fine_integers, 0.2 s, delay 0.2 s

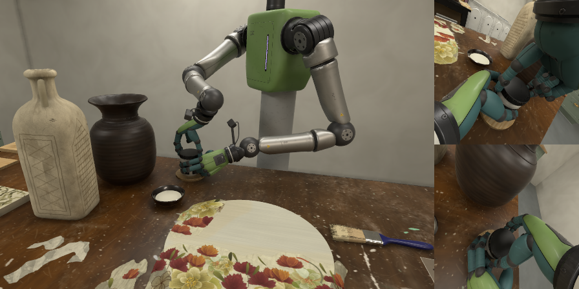R 456 121 85, -6 2 -100, 55 -83 -5, 70, tips 14 -3 124, 23 83 126, 5 82 126, -10 43 56, -22 42 51. L 455 127 47, 55 -74 -39, -80 -60 0, 63, tips 16 -8 125, 24 -85 125, 6 -86 126, -10 -43 56, -22 -42 51. Camera 731 992 452, -38 -86 -35, -92 40 1
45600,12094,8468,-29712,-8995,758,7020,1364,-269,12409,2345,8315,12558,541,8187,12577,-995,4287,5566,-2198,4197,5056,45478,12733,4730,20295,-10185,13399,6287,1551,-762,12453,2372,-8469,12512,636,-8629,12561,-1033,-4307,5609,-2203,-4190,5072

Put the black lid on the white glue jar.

45601,12125,8448,-29675,-8976,790,9235,1493,-1061,12357,2343,9768,12515,538,9791,12475,-995,4137,5965,-2148,4046,5356,45498,12673,4718,20297,-10167,13412,4832,1707,-4016,11936,2241,-6781,12335,577,-6916,12310,-1068,-4255,5588,-2149,-4151,5100
